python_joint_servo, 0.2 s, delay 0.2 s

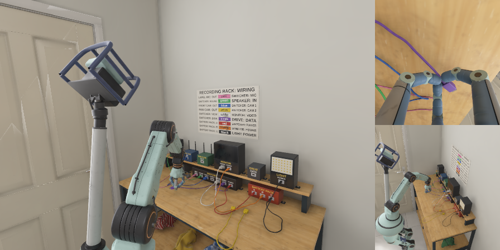R joints -32 33 88 1 48 -125, 453 320 37, 0 11 -99, -92 40 4, 3, tips 0 -1 132, 13 9 131, -10 6 130. Torso joints 233. Base. Camera -325 -543 628, 72 68 -15, 68 -73 -5
arm.servo_j([-0.557, 0.570, 1.534, 0.011, 0.833, -2.187])
arm.gripper.move(0.003)
arm.move_thumb(0.000, -0.001, 0.132)
arm.move_index(0.013, 0.009, 0.131)
arm.move_middle(-0.010, 0.006, 0.130)
torso.move(0.233)
base.move(0.000, 0.000, 0.000)

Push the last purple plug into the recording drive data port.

arm.servo_j([-0.575, 0.462, 1.655, 0.023, 0.835, -2.044])
arm.gripper.move(0.000)
arm.move_thumb(0.000, 0.007, 0.126)
arm.move_index(0.002, 0.002, 0.124)
arm.move_middle(-0.001, 0.001, 0.124)
